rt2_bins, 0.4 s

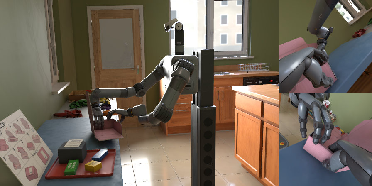R 595 -90 825, -1 11 -99, -20 97 11, 5, tips 16 46 122, 25 67 124, 6 68 123, -14 67 120. L 500 -87 856, 58 -20 -79, -74 26 -62, 59, tips 17 -12 123, 27 -84 125, 6 -91 124, -16 -81 121. Base. Camera 484 1763 1351, -9 -98 -16, -99 10 -4

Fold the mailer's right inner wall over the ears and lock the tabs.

0 128 128 128 128 128 128 254 128 128 128 128 129 128 128 128 128 128 128 128 128 128 128 128 128 128 141 128 128 128 127 130 128 128 134 127 128 128 128 128 128 128
